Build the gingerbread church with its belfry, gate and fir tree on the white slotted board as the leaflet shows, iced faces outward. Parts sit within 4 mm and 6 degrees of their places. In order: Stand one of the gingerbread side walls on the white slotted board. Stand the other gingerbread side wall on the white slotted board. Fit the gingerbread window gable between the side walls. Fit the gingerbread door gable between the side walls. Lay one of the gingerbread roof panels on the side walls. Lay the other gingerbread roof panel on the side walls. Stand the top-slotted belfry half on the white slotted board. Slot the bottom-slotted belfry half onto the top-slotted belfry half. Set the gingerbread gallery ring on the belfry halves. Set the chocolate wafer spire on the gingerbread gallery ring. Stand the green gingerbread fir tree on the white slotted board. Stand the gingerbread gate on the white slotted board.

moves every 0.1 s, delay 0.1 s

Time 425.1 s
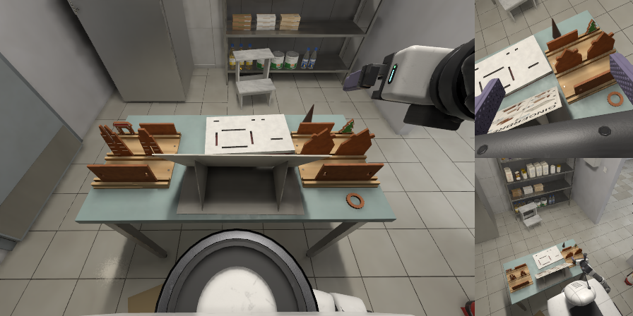C553 R557540313519558579597500477110e589576229 E500553

hold
E492500
E470500
E439500
E405500
E376500
E357500
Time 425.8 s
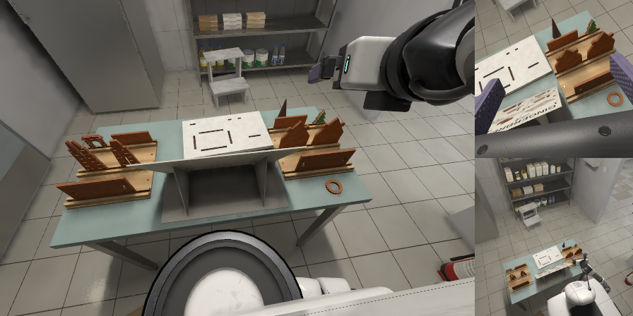C553 R533540325497558581600500503110e585576252 E485553

E348500
E353500
E369500
E396500
E430500
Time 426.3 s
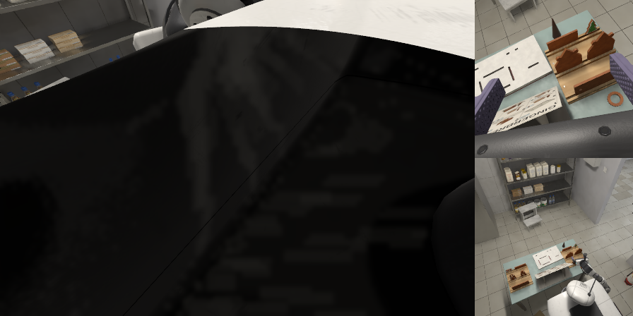C553 R464540324446558561575500566110e551576301 E445553

hold
hold
hold
hold
hold
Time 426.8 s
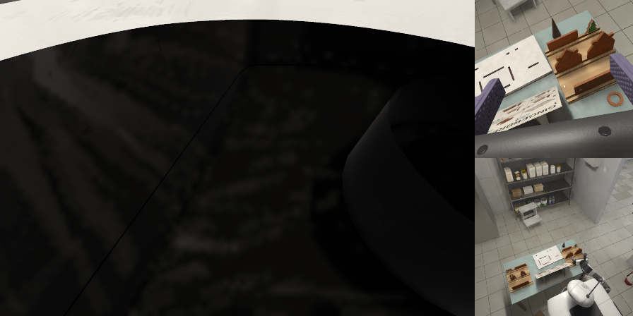C553 R442540313433558546557500582110e531576311 E431553

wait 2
E511500
E536500
E570500
E600500
E615500
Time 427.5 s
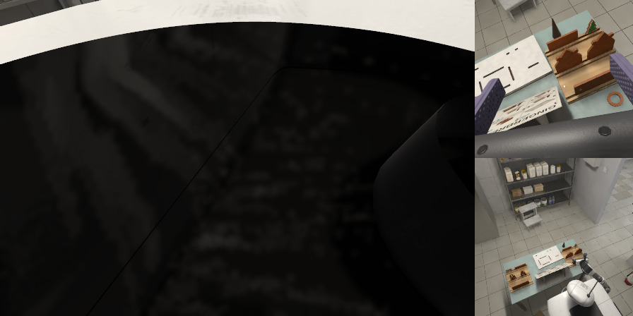C553 R462540324445558560574500567110e549576302 E444553

E610500
E586500
hold
hold
hold
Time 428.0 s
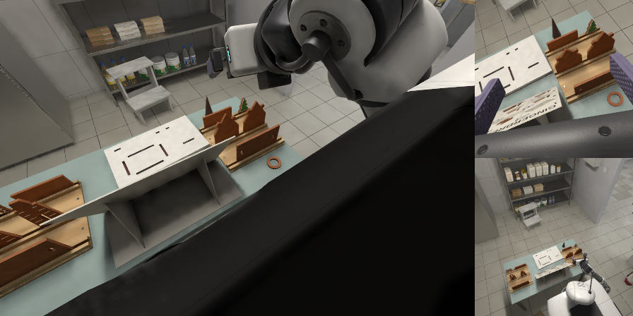C553 R504540331474558577595500532110e575576276 E468553

hold
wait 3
R500499500
R500493500e500493500
R500487500e500487500
R500485500e500485500
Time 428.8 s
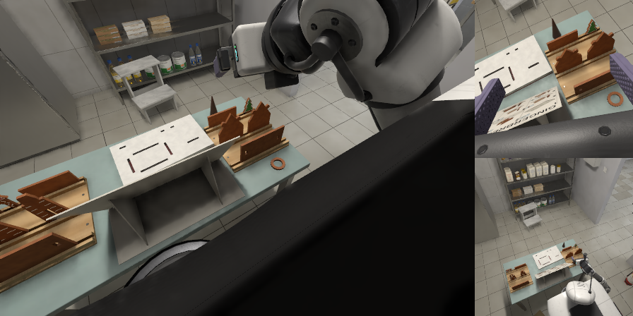C553 R505539331475558577595500531110e575576275 E469553

R500491500e500491500
hold
hold
hold
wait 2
B500499500
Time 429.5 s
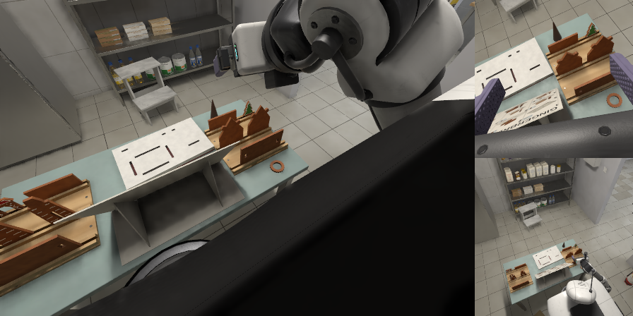C553 R505539331475558577595500531110e575576275 E469553

B500497501
B500495502
B499492502
B499490502
B499488503
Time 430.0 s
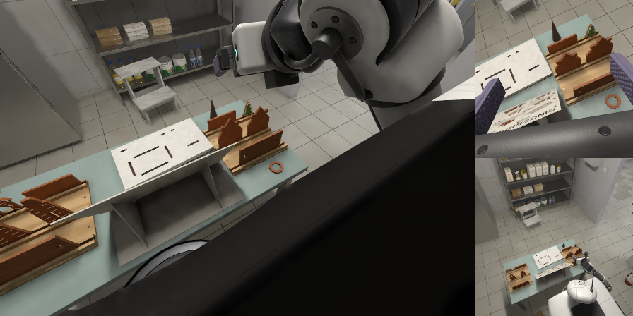C553 R505539331475558577595500531110e575576275 E469553

B500486504
B500484504
B499482505
B499480505
B499478506
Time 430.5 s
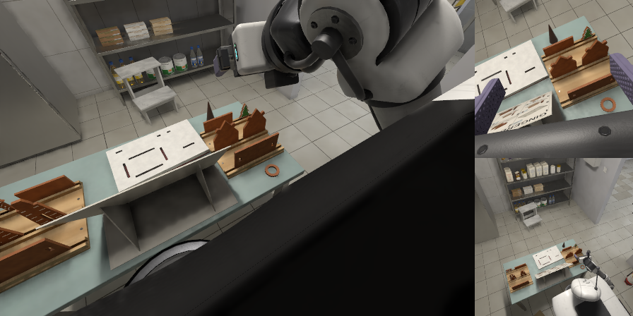C553 R505539331475559577595500531110e575576275 E469553

B499476506
B499475507
B499473507
B498471508
B498469508
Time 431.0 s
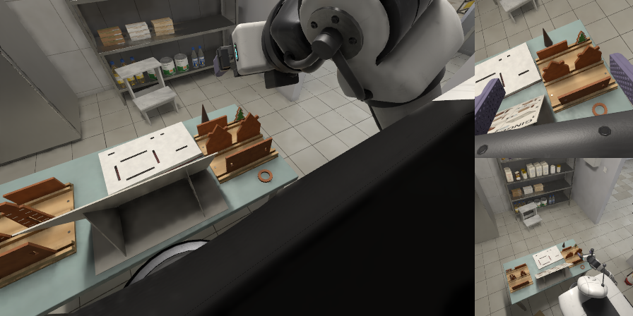C553 R505539331475558577595500531110e574576274 E469553

B498467509
B499465509
B499464510
B499463510
B498462510
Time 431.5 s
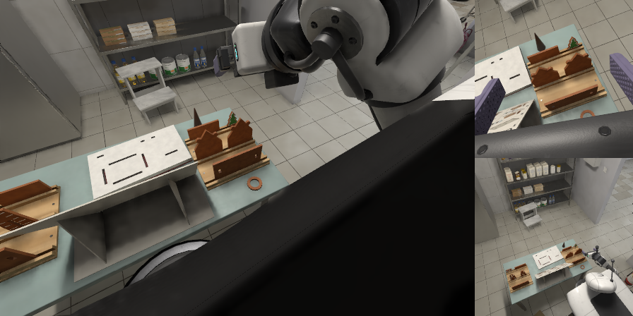C553 R505539331475558577595500531110e574576274 E469553

B498460510
B498459511
B498458511
B498457512
B498456512
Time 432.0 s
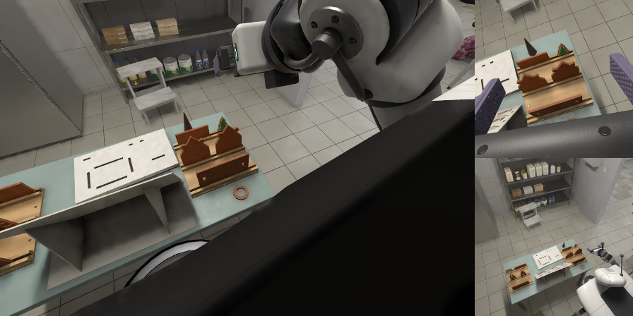C553 R505539331475558577595500531110e574576274 E469553

B498455512
B498454512
B498454512
B498453512
B498453512
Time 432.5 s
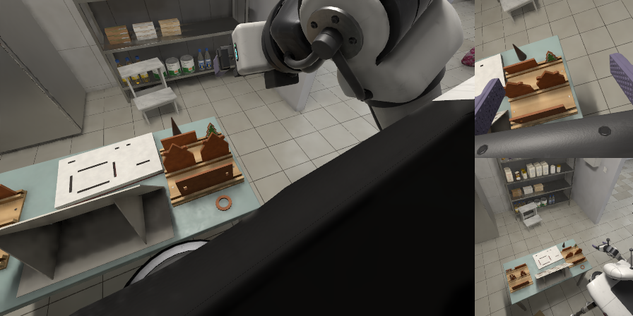C553 R505539331475558577595500531110e574576274 E469553

B498452513
B498452513
B498451513
B498451513
B498451513
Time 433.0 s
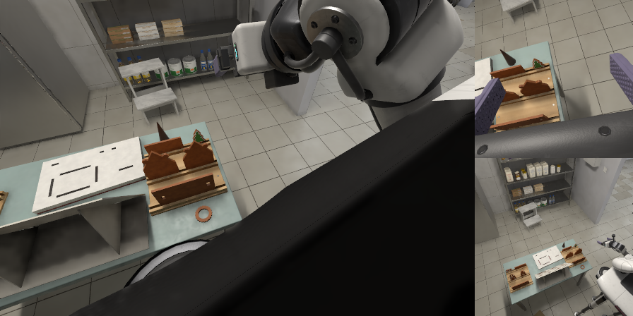C553 R505539331475558577595500531110e574576274 E469553

B498452513
B498452513
B498452513
B498452512
B498453512
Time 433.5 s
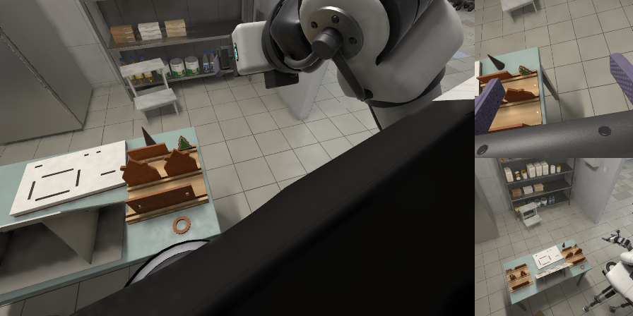C553 R505539331475558577595500531110e574576274 E469553

B498454512
B498454513
B498455512
B498456512
B498457511
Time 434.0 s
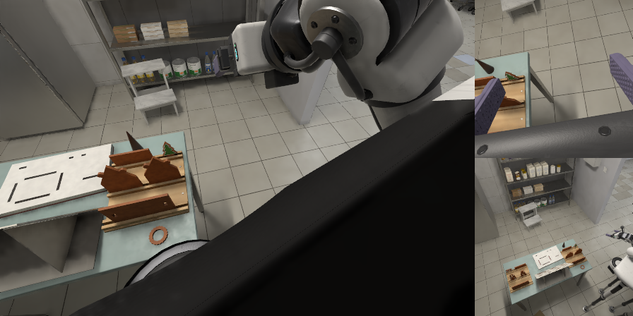C553 R505539331475558577595500531110e574576274 E469553

B499457511
B499459511
B498460511
B498461511
B498462510
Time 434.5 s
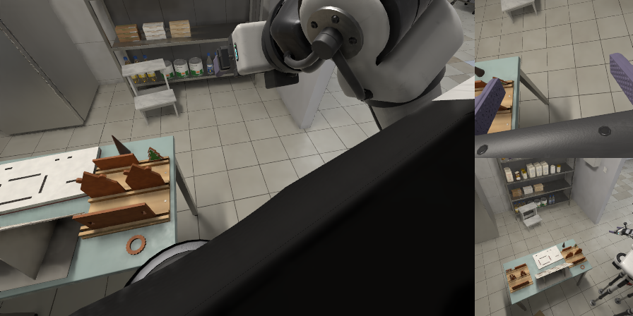C553 R505539331475559577595500531110e574576274 E469553

B498464509
B498466509
B499467509
B499469508
B499470508
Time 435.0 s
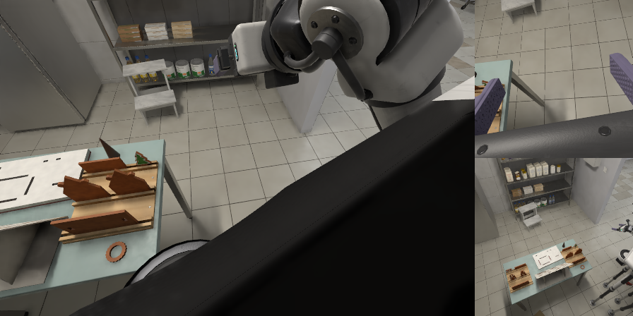C553 R505539331475558577595500531110e574576274 E469553

B499472507
B499474507
B499476506
B499478506
B499480506
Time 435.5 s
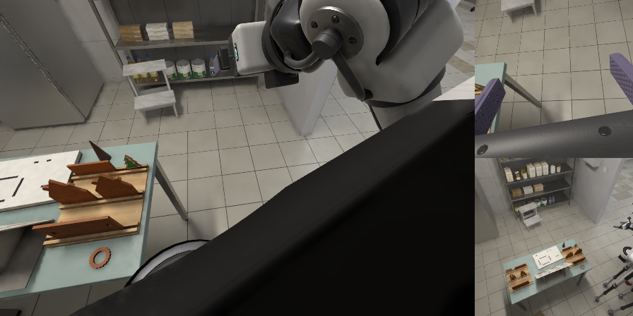C553 R505539331475558577595500531110e575576275 E469553

B499482505
B499483504
B499485504
B499488504
B499490503
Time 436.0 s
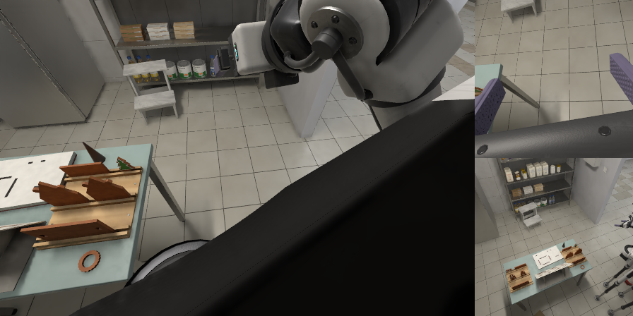C553 R505539331475558577595500531110e575576275 E469553

B500492502
B500494501
hold
hold
B502498501
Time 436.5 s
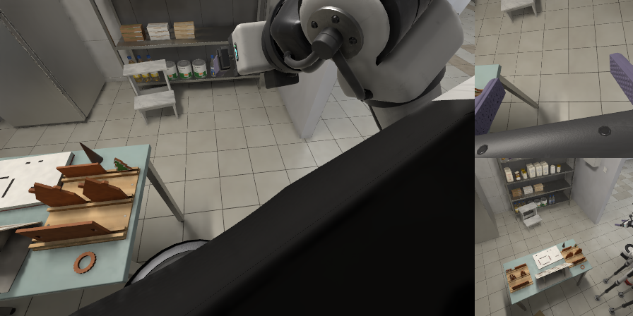C553 R505539331475559577595500531110e575576275 E469553

B506495502
B512492502
B517489502
B522485504
B527482505
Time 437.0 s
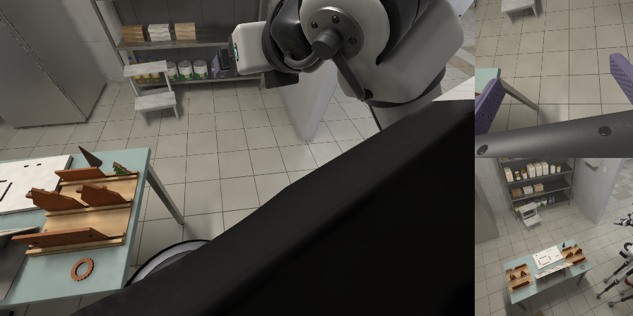C553 R505539331475558577595500531110e576576274 E469553

B531479506
B535476506
B539474507
B543471507
B547469508
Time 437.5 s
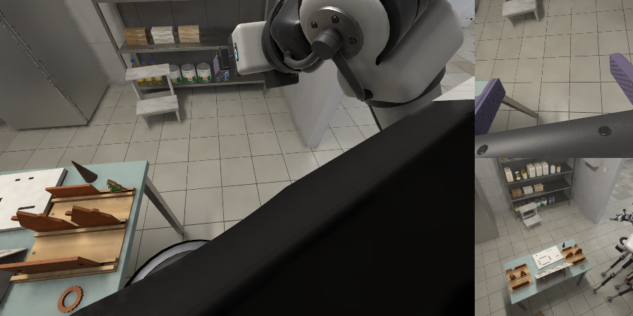C553 R505539331475558577595500531110e575576273 E469553

B550467509
B553465509
B556463509
B559461510
B560460511
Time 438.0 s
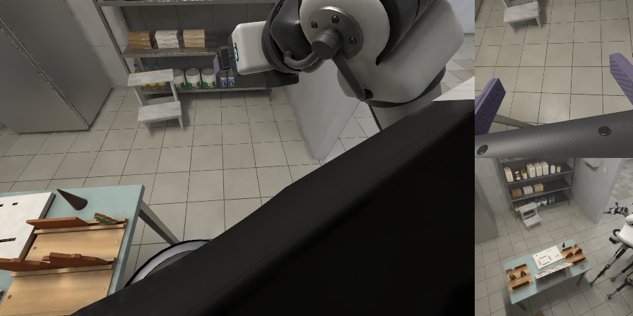C553 R505539331475558577595500531110e575576275 E469553

B562459511
B563459511
B564458511
B564458511
B564457511
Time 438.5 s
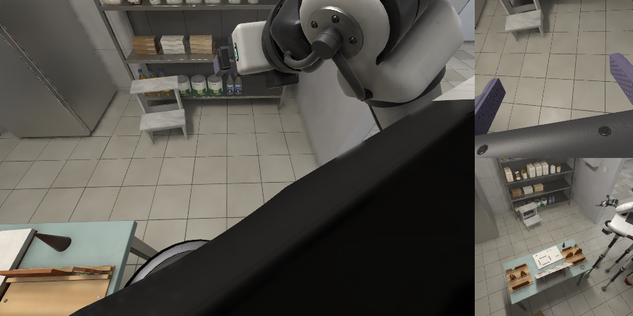C553 R505539331475559577595500531110e576576271 E469553

B563458511
B563458511
B562459511
B560460510
B558462510
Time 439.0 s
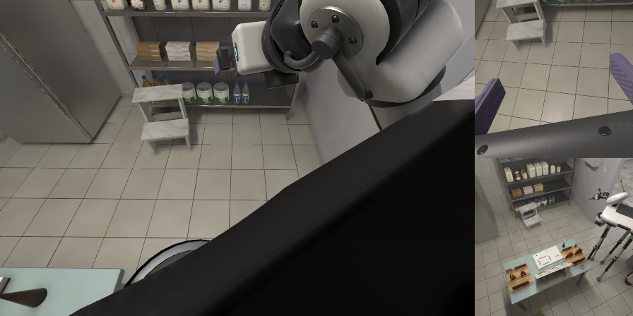C553 R505539331475559577595500531110e576576271 E469553

B556463510
B553465509
B550467508
B547469508
B543471508
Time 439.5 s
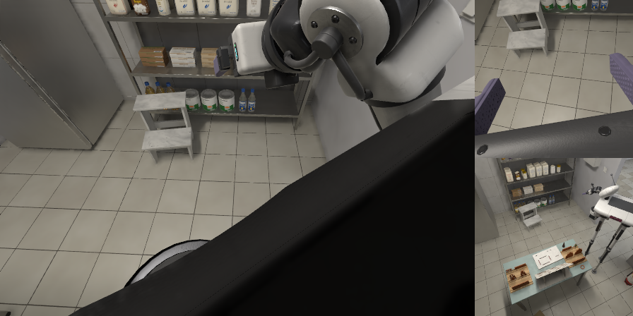C553 R505539331475559577595500531110e575576272 E469553

B539474507
B535476506
B531479505
B526482505
B522486504
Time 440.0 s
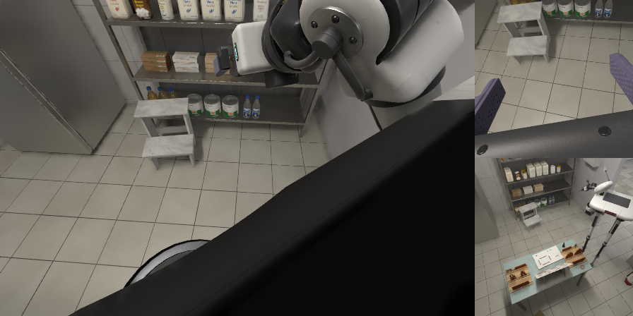C553 R505539331475559577595500531110e575576273 E469553

B517489503
B512492502
B506495501
hold
hold
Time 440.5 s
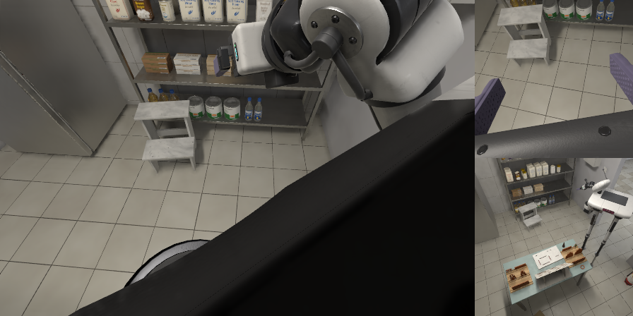C553 R505539331475559577595500531110e575576275 E469553

hold
hold
hold
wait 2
B501499502
B504497506
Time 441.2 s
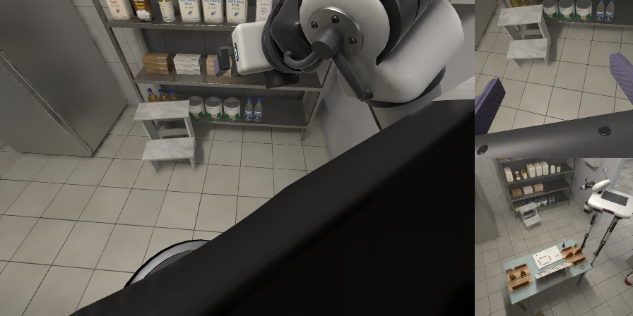C553 R505539331475558577595500531110e575576275 E469553

B508495512
B512492518
B516489523
B520487528
B524485534
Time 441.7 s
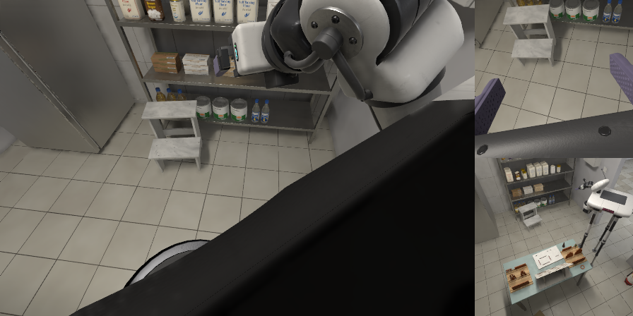C553 R505539331475558577595500531110e574576277 E469553

B527483539
B530481544
B534479548
B537477553
B540475557
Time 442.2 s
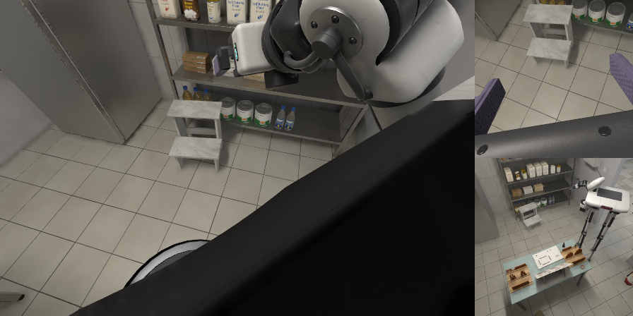C553 R505539331475558577595500531110e575576275 E469553

B543474561
B546472565
B549471569
B552470573
B554469575
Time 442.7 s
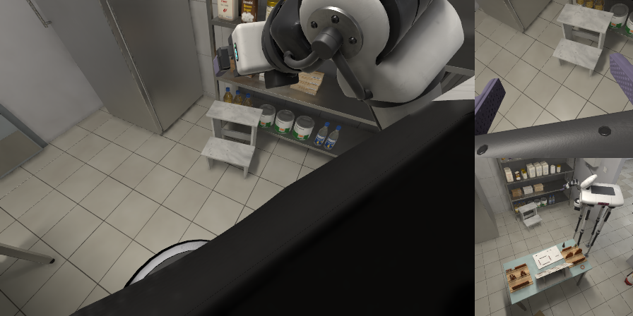C553 R505539331475558577595500531110e575576275 E469553

B555468578
B557467580
B558466582
B560465584
B561465586
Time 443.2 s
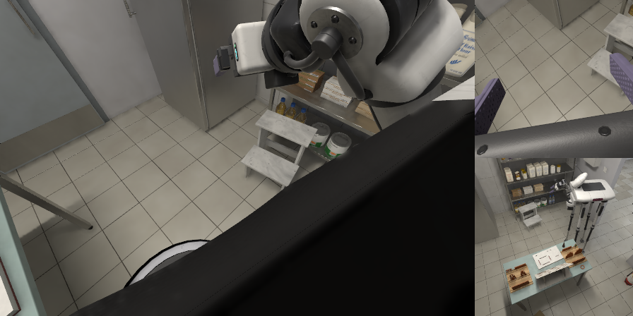C553 R505539331475559577595500531110e573576280 E469553

B562465586
B562465587
B562464587
B562464587
B561464586
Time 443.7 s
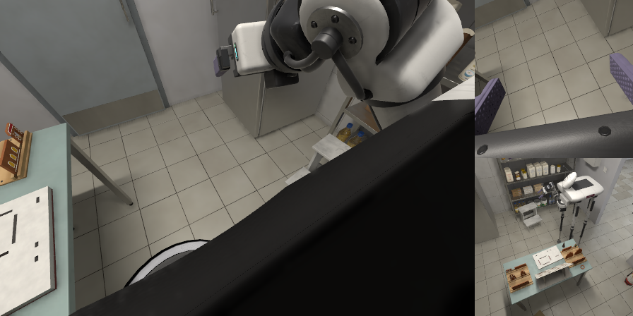C553 R505539331475559577595500531110e575576275 E469553

B561465586
B560466585
B559466583
B558466581
B556467579
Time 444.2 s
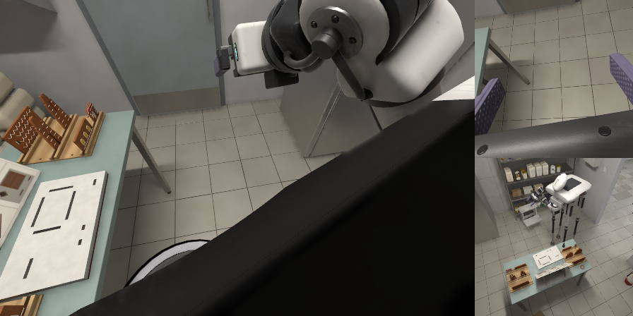C553 R505539331475559577595500531110e573576280 E469553

B554468577
B552469574
B550471571
B548472567
B545473563
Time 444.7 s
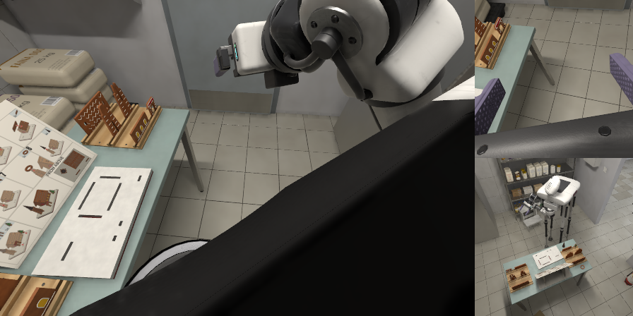C553 R505539331475559577595500531110e575576275 E469553

B542474559
B538476555
B535478551
B532480546
B529482542
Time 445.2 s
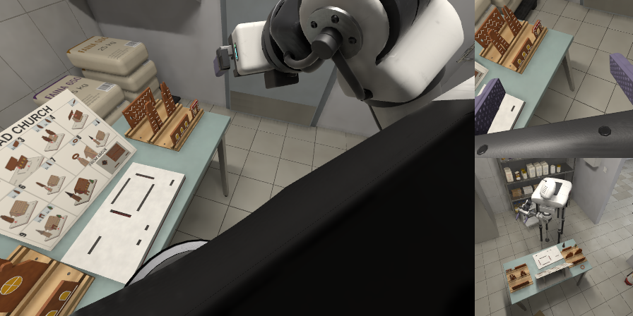C553 R505539331475559577595500531110e575576275 E469553

B525484536
B521486531
B518489526
B514491521
B510493515
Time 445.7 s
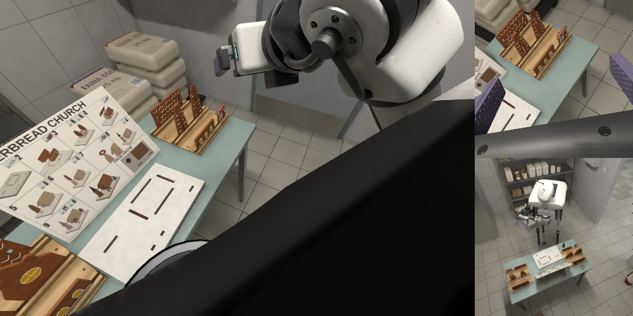C553 R505539331475559577595500531110e575576275 E469553

B506495509
hold
hold
hold
hold
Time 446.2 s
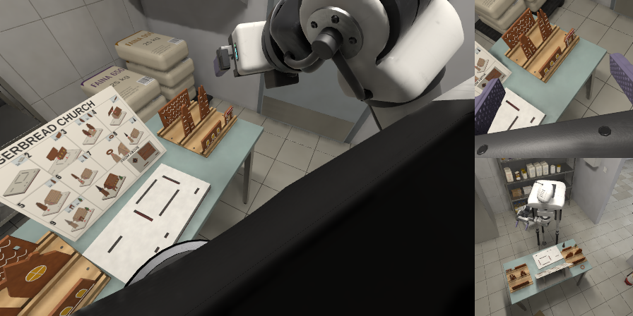C553 R505539331475559577595500531110e575576275 E469553

hold
E502500
E517498
E546495
E580491
E611488
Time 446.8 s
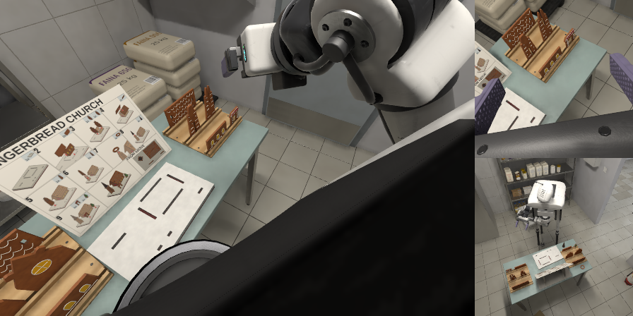C552 R515540329483558579598500521110e580576267 E474552

E630485
E633485
E620486
E592490
E556494
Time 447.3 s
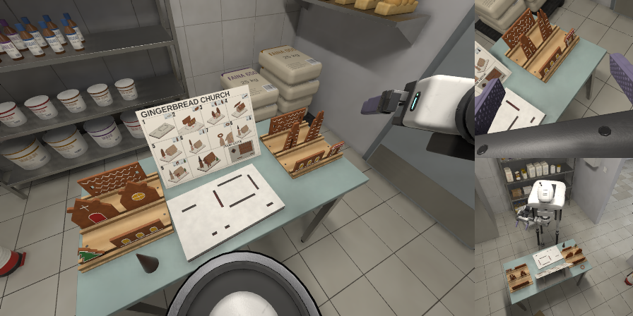C548 R573541299534558574591500459110e587578211 E511548

hold
hold
hold
hold
hold
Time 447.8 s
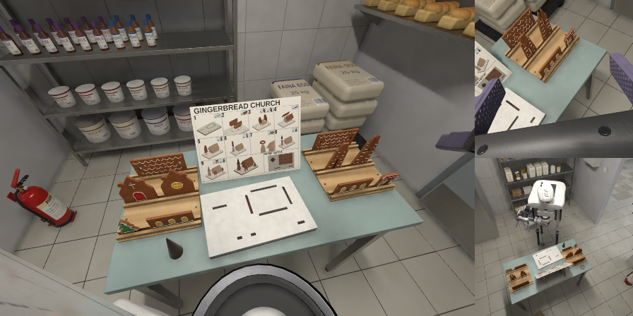C547 R582542288544558568584500446110e584578199 E519547

hold
R499509508500501500466e494496490
R498520516499503501500e489489480
R498531522497508502500e489478485
R499537526495513504500e498471500
R499541530494516505500e509471515
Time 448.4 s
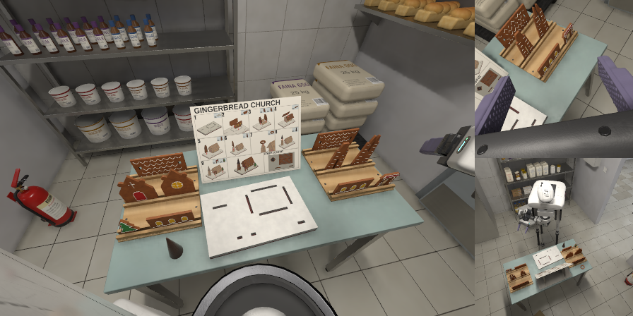C547 R582550295548561563580500440080e581573194 E519547

R499542531495516506500
R499544531495515506500
R500543531495514506500
R500543531496514505500e511473540
R501543531496514506500e508470539
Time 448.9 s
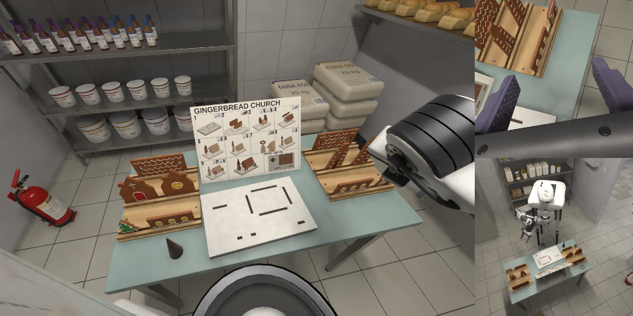C547 R581573311555572542561501420076e587560207 E519547

R502543530496514506500e509479544
R502544531497514507466e511493550
R503544531497515507500e511503553
R504544530497515508500
R505544529497515508500
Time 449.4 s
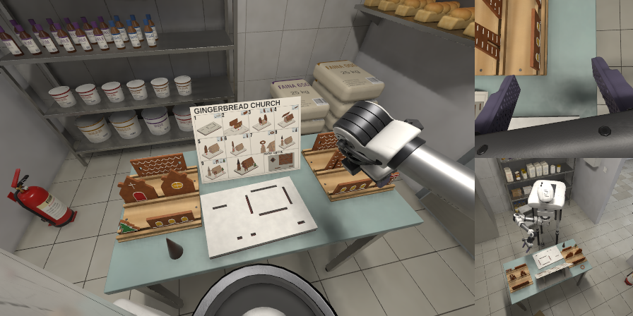C547 R583596327554581523538501407073e592552231 E519547

R507543529498514507500
R509543529499509505500
R511544528500505503500
R515544526
R517543523
